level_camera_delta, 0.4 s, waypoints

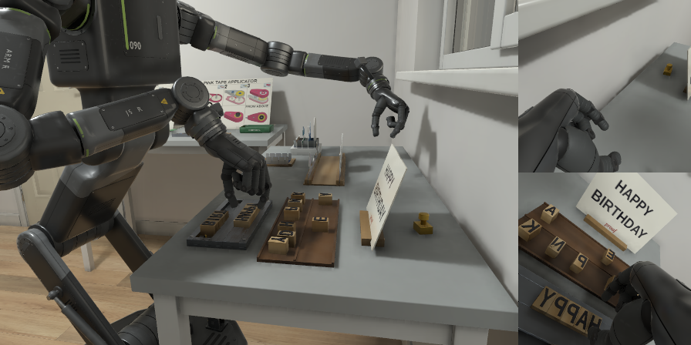R -33 233 682, -1 100 0, 96 0 -26, 24, tips 15 20 124, 15 74 125, 7 44 70, -10 41 62, -22 40 56. L 336 160 1003, -35 86 -37, -73 0 69, 19, tips 15 -23 124, 15 -70 125, 6 -44 75, -10 -40 66, -21 -39 60. Base. Camera 292, -1 25 97, 100 4 0

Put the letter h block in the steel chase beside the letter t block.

R568502459500505499499t500500500i500500500m500500504r500500504l500500503 L500500500500500500501t500500501i500500500m499500499r500500500l501500499 B500500500
